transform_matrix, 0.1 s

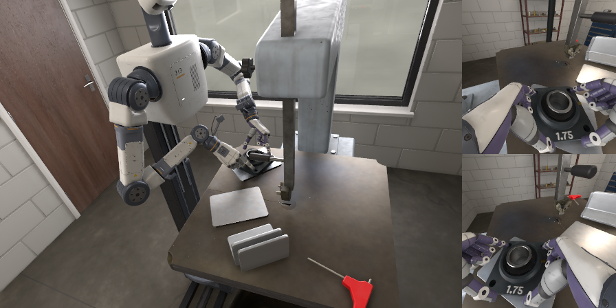R 311 18 44, 23 55 -80, 90 -44 -4, 72, tips 13 -11 122, 14 109 122, 6 43 71, -10 42 61, -22 40 55. L 332 106 43, -5 -58 -82, -100 2 4, 72, tips 13 11 122, 14 -108 122, 6 -43 70, -10 -41 60, -22 -39 55. Base. Camera 762 -741 731, -45 67 -59, 87 47 -13
right matrix: 0.375 0.898 0.231 0.311 0.708 -0.438 0.554 0.018 0.598 -0.044 -0.800 0.044; gripper: 0.072; thumb: 0.013 -0.011 0.122; index: 0.014 0.109 0.122; middle: 0.006 0.043 0.071; ring: -0.010 0.042 0.061; little: -0.022 0.040 0.055
left matrix: 0.007 -0.999 -0.049 0.332 -0.817 0.023 -0.576 0.106 0.577 0.044 -0.816 0.043; gripper: 0.072; thumb: 0.013 0.011 0.122; index: 0.014 -0.108 0.122; middle: 0.006 -0.043 0.070; ring: -0.010 -0.041 0.060; little: -0.022 -0.039 0.055
base: 0.000 0.000 0.000

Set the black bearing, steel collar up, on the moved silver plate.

right matrix: 0.366 0.895 0.256 0.303 0.700 -0.446 0.557 0.002 0.613 -0.025 -0.790 0.052; gripper: 0.062; thumb: 0.014 -0.006 0.124; index: 0.015 0.098 0.125; middle: 0.006 0.044 0.074; ring: -0.010 0.042 0.063; little: -0.021 0.039 0.059
left matrix: -0.002 -0.999 -0.052 0.333 -0.812 0.032 -0.583 0.124 0.584 0.041 -0.811 0.053; gripper: 0.059; thumb: 0.015 0.004 0.124; index: 0.015 -0.097 0.125; middle: 0.006 -0.044 0.073; ring: -0.010 -0.039 0.064; little: -0.021 -0.038 0.058
